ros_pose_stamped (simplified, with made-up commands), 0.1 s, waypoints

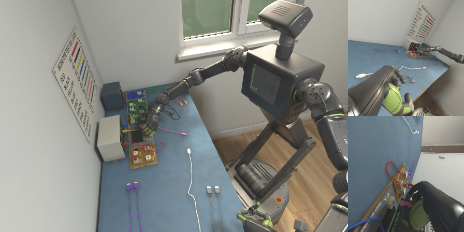R 639 -280 61, 75 -18 -64, 24 97 0, 2, tips 17 35 106, 20 57 109, 7 46 63, -10 43 56, -22 42 51. L 443 364 136, -50 -71 -50, -82 57 0, 16, tips 17 -25 106, 17 -68 108, 6 -44 74, -10 -40 66, -22 -39 60. Base. Camera 787 588 898, -28 -71 -65, -90 43 -9
right_pose: {position: {x: 0.6391, y: -0.2797, z: 0.0615}, orientation: {x: 0.111, y: 0.899, z: -0.049, w: 0.422}}
right_gripper: {position: 0.0015}
right_thumb: {thumb_x: 0.0171, thumb_y: 0.0346, thumb_z: 0.1063}
right_index: {index_x: 0.0198, index_y: 0.0567, index_z: 0.1086}
right_middle: {middle_x: 0.0067, middle_y: 0.0455, middle_z: 0.0629}
right_ring: {ring_x: -0.0098, ring_y: 0.0427, ring_z: 0.0560}
right_little: {little_x: -0.0220, little_y: 0.0418, little_z: 0.0510}
left_pose: {position: {x: 0.4426, y: 0.3638, z: 0.1355}, orientation: {x: 0.400, y: -0.769, z: 0.232, w: 0.442}}
left_gripper: {position: 0.0156}
left_thumb: {thumb_x: 0.0170, thumb_y: -0.0252, thumb_z: 0.1062}
left_index: {index_x: 0.0171, index_y: -0.0681, index_z: 0.1077}
left_middle: {middle_x: 0.0063, middle_y: -0.0435, middle_z: 0.0742}
left_ring: {ring_x: -0.0099, ring_y: -0.0400, ring_z: 0.0660}
left_little: {little_x: -0.0215, little_y: -0.0390, little_z: 0.0595}
base: {forward: 0.0000, left: 0.0000, turn_left: 0.000}

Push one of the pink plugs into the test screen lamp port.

right_pose: {position: {x: 0.6444, y: -0.2808, z: 0.0516}, orientation: {x: 0.109, y: 0.897, z: -0.051, w: 0.425}}
right_gripper: {position: 0.0000}
right_thumb: {thumb_x: 0.0194, thumb_y: 0.0493, thumb_z: 0.0977}
right_index: {index_x: 0.0216, index_y: 0.0423, index_z: 0.0987}
right_middle: {middle_x: 0.0067, middle_y: 0.0446, middle_z: 0.0628}
right_ring: {ring_x: -0.0099, ring_y: 0.0425, ring_z: 0.0561}
right_little: {little_x: -0.0213, little_y: 0.0410, little_z: 0.0518}
left_pose: {position: {x: 0.4420, y: 0.3629, z: 0.1362}, orientation: {x: 0.399, y: -0.769, z: 0.232, w: 0.442}}
left_gripper: {position: 0.0168}
left_thumb: {thumb_x: 0.0168, thumb_y: -0.0246, thumb_z: 0.1066}
left_index: {index_x: 0.0166, index_y: -0.0689, index_z: 0.1071}
left_middle: {middle_x: 0.0063, middle_y: -0.0437, middle_z: 0.0742}
left_ring: {ring_x: -0.0100, ring_y: -0.0402, ring_z: 0.0659}
left_little: {little_x: -0.0210, little_y: -0.0392, little_z: 0.0594}
